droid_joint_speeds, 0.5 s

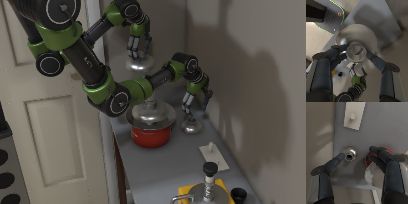R joints -14 18 74 -8 -54 -167, 630 -96 163, -2 0 -100, -100 -7 2, 57, tips 0 -38 146, 12 37 147, -12 36 146. L joints -21 9 120 -27 -98 -146, 504 110 353, -1 0 -100, 91 41 -1, 40, tips 0 28 145, 12 -30 147, -12 -29 147. Torso joints 815. Camera -176 -1160 1101, 41 72 -56, 86 -51 -2

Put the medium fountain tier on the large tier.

[0.00, 0.00, 0.00, 0.00, 0.00, 0.00, 0.55, 0.000, 0.000, 0.000, 0.000, 0.000, 0.000, 0.000, 0.000, 0.000, -0.23, 0.04, -0.15, -0.05, 0.04, 0.15, 0.80, 0.000, 0.000, 0.000, 0.000, 0.000, 0.000, 0.000, 0.000, 0.000, 0.000]
